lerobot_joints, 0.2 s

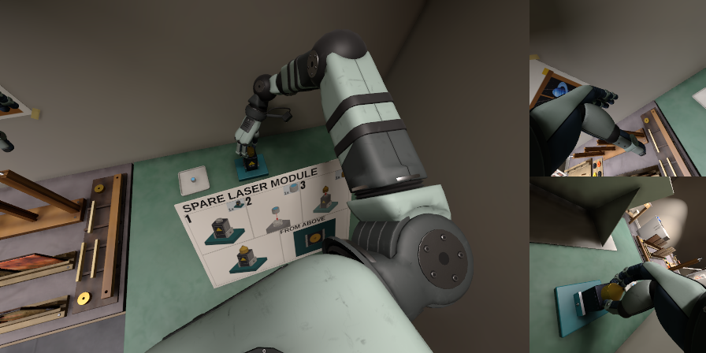R joints 110 16 0 70 -46 -55 -90, 508 -191 111, -2 1 -100, -36 93 1, 25, tips 12 20 104, 20 58 105, 5 57 105, -8 36 47. L joints 169 -14 -20 103 -28 -28 10, 524 213 425, 0 0 -100, -100 0 0, 81, tips 13 10 103, 18 -89 104, 3 -89 105, -11 -90 102. Torso joints 768. Base. Head -29 60. Camera 114 -33 684, 43 -24 -87, -48 -88 0
{"right_j1.pos": 110.4, "right_j2.pos": 15.9, "right_j3.pos": -0.1, "right_j4.pos": 69.8, "right_j5.pos": -45.7, "right_j6.pos": -54.8, "right_j7.pos": -90.4, "right_grip.pos": 31, "right_thumb_x.pos": 11.8, "right_thumb_y.pos": 20.4, "right_thumb_z.pos": 104.5, "right_index_x.pos": 20.3, "right_index_y.pos": 58.4, "right_index_z.pos": 105.2, "right_middle_x.pos": 4.9, "right_middle_y.pos": 57.0, "right_middle_z.pos": 105.2, "right_ring_x.pos": -8.3, "right_ring_y.pos": 35.9, "right_ring_z.pos": 46.6, "left_j1.pos": 168.6, "left_j2.pos": -14.1, "left_j3.pos": -20.4, "left_j4.pos": 103.3, "left_j5.pos": -28.0, "left_j6.pos": -28.5, "left_j7.pos": 10.4, "left_grip.pos": 100, "left_thumb_x.pos": 12.6, "left_thumb_y.pos": 10.3, "left_thumb_z.pos": 103.3, "left_index_x.pos": 17.7, "left_index_y.pos": -89.0, "left_index_z.pos": 104.3, "left_middle_x.pos": 3.4, "left_middle_y.pos": -89.5, "left_middle_z.pos": 105.3, "left_ring_x.pos": -10.5, "left_ring_y.pos": -90.1, "left_ring_z.pos": 102.1, "t1.pos": 768.3, "forward.pos": 0.0, "left.pos": 0.0, "turn_left.pos": 0.0, "pan.pos": -28.6, "tilt.pos": 60.2}

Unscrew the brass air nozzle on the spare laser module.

{"right_j1.pos": 117.4, "right_j2.pos": 17.6, "right_j3.pos": -2.5, "right_j4.pos": 84.4, "right_j5.pos": -38.3, "right_j6.pos": -36.2, "right_j7.pos": -82.0, "right_grip.pos": 31, "right_thumb_x.pos": 12.8, "right_thumb_y.pos": 20.5, "right_thumb_z.pos": 104.4, "right_index_x.pos": 20.3, "right_index_y.pos": 59.2, "right_index_z.pos": 105.2, "right_middle_x.pos": 4.9, "right_middle_y.pos": 57.4, "right_middle_z.pos": 104.8, "right_ring_x.pos": -8.2, "right_ring_y.pos": 36.0, "right_ring_z.pos": 47.4, "left_j1.pos": 168.7, "left_j2.pos": -14.1, "left_j3.pos": -20.5, "left_j4.pos": 103.4, "left_j5.pos": -28.0, "left_j6.pos": -28.5, "left_j7.pos": 10.3, "left_grip.pos": 100, "left_thumb_x.pos": 12.6, "left_thumb_y.pos": 10.3, "left_thumb_z.pos": 103.3, "left_index_x.pos": 17.7, "left_index_y.pos": -89.0, "left_index_z.pos": 104.3, "left_middle_x.pos": 3.4, "left_middle_y.pos": -89.5, "left_middle_z.pos": 105.3, "left_ring_x.pos": -10.5, "left_ring_y.pos": -90.1, "left_ring_z.pos": 102.1, "t1.pos": 768.1, "forward.pos": -0.1, "left.pos": 0.0, "turn_left.pos": 0.0, "pan.pos": -28.5, "tilt.pos": 60.2}
